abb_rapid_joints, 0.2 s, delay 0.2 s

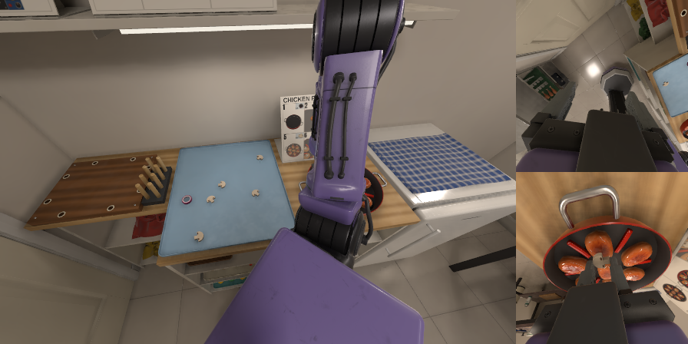R joints 162 18 -67 134 -26 -20 -77, 122 -571 73, -25 -23 -94, 69 -72 -1, 30. L joints 151 44 50 78 -2 -135 75, 493 320 405, 0 0 -100, 0 -100 0, 94. Torso joints 748. Base. Head -54 49. Camera 96 -64 612, 39 -54 -75, -81 -58 0
T_ROB_R: MoveAbsJ [162.2,18.1,-67.1,134.5,-26.2,-20.2,-76.6], vmax, fine, tool0;
T_ROB_R: g_MoveTo 29.6;
T_ROB_L: MoveAbsJ [151.3,43.6,49.9,78.0,-1.6,-135.2,75.0], vmax, fine, tool0;
T_ROB_L: g_MoveTo 94.0;
Set_torso [748.1];
Set_base [0.0,0.0,0.0];
Set_head [-54.3,48.7];

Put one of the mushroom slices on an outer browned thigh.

T_ROB_R: MoveAbsJ [160.3,19.7,-66.6,133.9,-26.3,-18.4,-76.0], vmax, fine, tool0;
T_ROB_R: g_MoveTo 26.1;
T_ROB_L: MoveAbsJ [151.2,43.5,49.9,77.9,-1.6,-135.2,75.0], vmax, fine, tool0;
Set_base [0.0,0.1,0.0];
